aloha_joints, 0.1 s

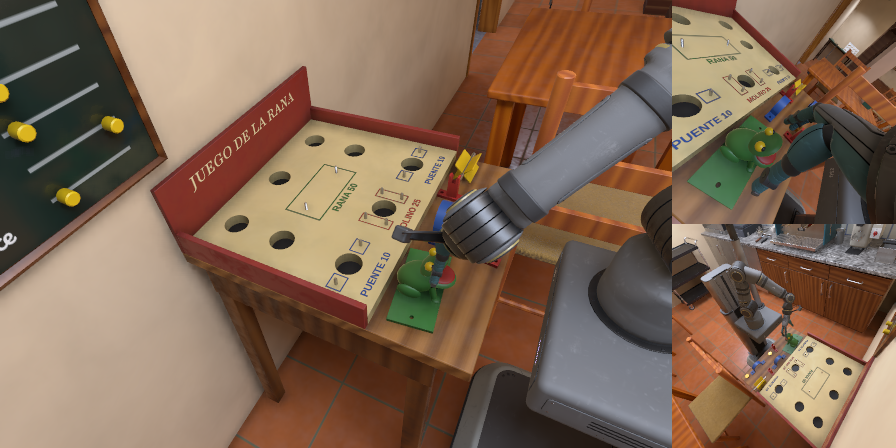R joints -23 1 13 134 -41 65 147, 346 66 122, 17 2 -98, 11 -99 0, 81, tips 13 -10 103, 18 89 104, 3 90 105. Torso joints 477. Base. Camera 258 495 623, 38 -60 -70, -88 -47 -8
[-0.405, 0.016, 0.218, 2.333, -0.717, 1.131, 2.574, 1.00, 0.013, -0.010, 0.103, 0.018, 0.089, 0.104, 0.003, 0.090, 0.105, 0.477, 0.000, 0.000, 0.000]

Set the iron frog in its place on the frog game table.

[-0.402, 0.019, 0.217, 2.331, -0.720, 1.129, 2.571, 1.00, 0.013, -0.010, 0.103, 0.018, 0.089, 0.104, 0.003, 0.090, 0.105, 0.477, 0.000, 0.000, 0.000]
